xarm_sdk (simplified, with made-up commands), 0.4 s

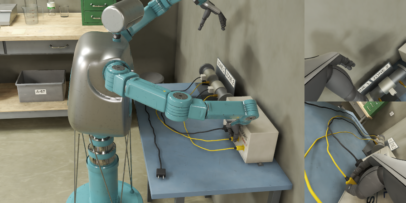R 576 -338 59, 12 3 -99, -10 99 2, 16, tips 18 31 124, 20 62 126, 7 61 126. L 556 98 413, 0 0 -100, -100 0 0, 96, tips 15 12 123, 21 -106 124, 4 -106 125. Base. Camera 40 -1667 953, 12 88 -47, 99 -12 3
right.set_servo_cartesian([576.3, -337.9, 58.7, 179.0, 7.1, -174.4])
right.set_gripper_position(143)
right.move_thumb(18.0, 30.8, 124.0)
right.move_index(20.4, 62.4, 125.6)
right.move_middle(6.7, 61.3, 126.2)
left.set_servo_cartesian([555.7, 97.6, 413.0, 180.0, 0.0, -90.0])
left.set_gripper_position(850)
left.move_thumb(15.2, 12.0, 123.1)
left.move_index(21.2, -105.7, 124.2)
left.move_middle(4.1, -106.2, 125.3)
base.move(0.0, 0.0, 0.0)

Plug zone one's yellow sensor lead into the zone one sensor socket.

right.set_servo_cartesian([563.5, -339.4, 82.9, 179.2, 6.9, -175.7])
right.set_gripper_position(392)
right.move_thumb(15.8, 16.0, 123.8)
right.move_index(21.4, 77.0, 124.6)
right.move_middle(5.2, 76.3, 124.9)
